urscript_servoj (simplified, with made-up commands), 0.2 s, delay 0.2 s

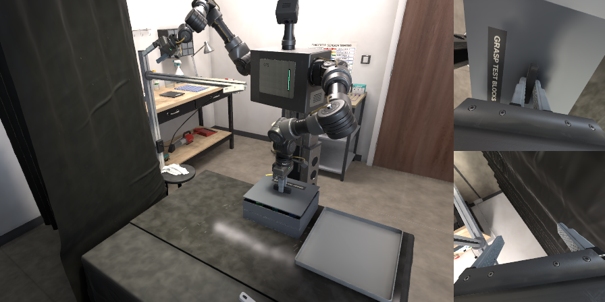R joints 161 32 -147 121 -81 -12 -130, 528 -471 657, 60 -62 -50, 80 44 41, 110. L joints 79 36 -116 124 -67 -25 100, 361 242 136, 0 0 -100, 97 26 0, 16. Torso joints 859. Base. Camera 1201 874 815, -58 -69 -43, -75 66 -4
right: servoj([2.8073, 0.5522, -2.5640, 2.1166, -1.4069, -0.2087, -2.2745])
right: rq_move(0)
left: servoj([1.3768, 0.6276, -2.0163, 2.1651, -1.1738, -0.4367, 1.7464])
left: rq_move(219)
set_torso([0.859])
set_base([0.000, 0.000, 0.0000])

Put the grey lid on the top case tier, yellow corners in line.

right: servoj([2.8085, 0.5537, -2.5645, 2.1182, -1.4071, -0.2094, -2.2743])
left: servoj([1.3390, 0.6231, -2.0199, 2.1253, -1.1500, -0.4599, 1.6992])
left: rq_move(255)
set_base([0.000, 0.000, -0.0002])
